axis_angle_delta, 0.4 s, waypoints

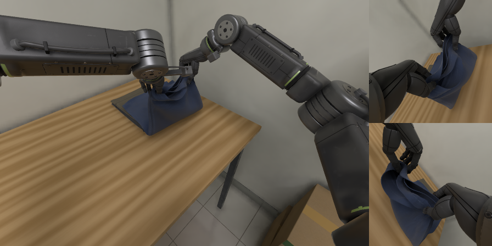R 648 -135 1006, 8 10 -99, 64 76 13, 3, tips 15 32 104, 19 49 107, 5 48 107, -12 41 103, -23 40 92. L 584 -32 1006, 16 0 -99, -99 2 -16, 0, tips 17 -40 100, 17 -54 106, 4 -50 106, -11 -44 103, -24 -44 92. Base. Head -12 42. Camera 137 -18 1283, 73 -15 -67, -21 -98 0

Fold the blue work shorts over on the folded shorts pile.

right position: 1.8 1.3 1.1; rotation: -0.06 -0.67 0.74 0.6; gripper: 0.0; thumb: 0.4 3.9 -2.5; index: -0.3 -2.7 -1.3; middle: -0.1 -1.6 -0.8; ring: 0.1 -0.2 -0.1; little: 0.0 0.0 0.0
left position: 1.8 1.3 1.1; rotation: -0.13 -0.99 0.00 0.4; thumb: 0.1 -2.5 -1.6; index: -0.1 2.8 -1.3; middle: 0.0 1.3 -0.7; ring: 0.1 0.1 0.0
base: 0.0 0.0 0.0
